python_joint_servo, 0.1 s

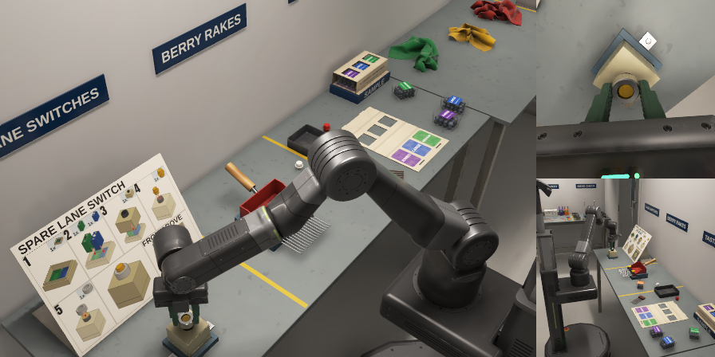R joints -59 55 58 1 68 -78, 440 514 98, -2 1 -100, -69 -72 1, 35. Torso joints 437. Base. Camera -202 979 1183, 49 -57 -66, -76 -65 0
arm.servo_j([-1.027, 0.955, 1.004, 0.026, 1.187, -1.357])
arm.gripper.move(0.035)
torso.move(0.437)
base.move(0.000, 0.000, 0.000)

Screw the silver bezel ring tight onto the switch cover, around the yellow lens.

arm.servo_j([-1.032, 0.949, 1.019, 0.026, 1.172, -1.352])
arm.gripper.move(0.000)
